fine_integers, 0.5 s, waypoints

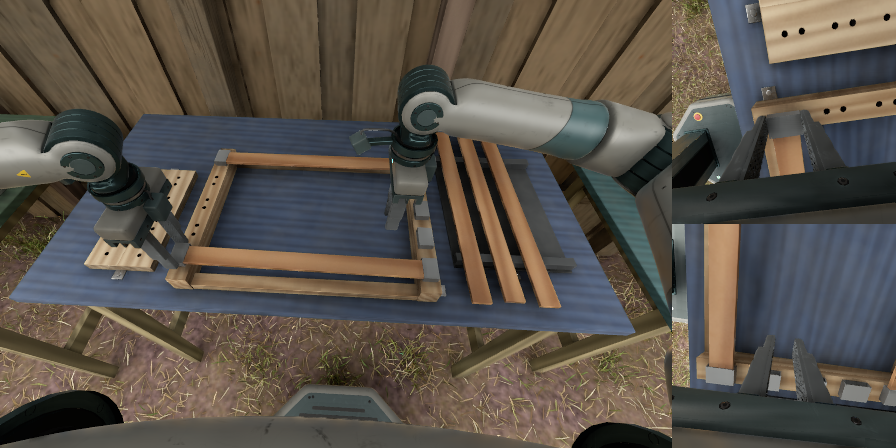R 502 -90 90, -1 2 -100, 100 0 -1, 25. L 410 336 72, 0 1 -100, 100 0 0, 44. Base. Head 3 54. Camera 128 5 576, 59 3 -81, 5 -100 0
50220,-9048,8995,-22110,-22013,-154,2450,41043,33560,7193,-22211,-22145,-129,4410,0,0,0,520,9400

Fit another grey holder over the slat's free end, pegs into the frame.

56030,-16657,8794,-22238,-22148,-42,2450,41049,33648,7208,-22287,-22185,-11,3411,5,51,14,515,9401
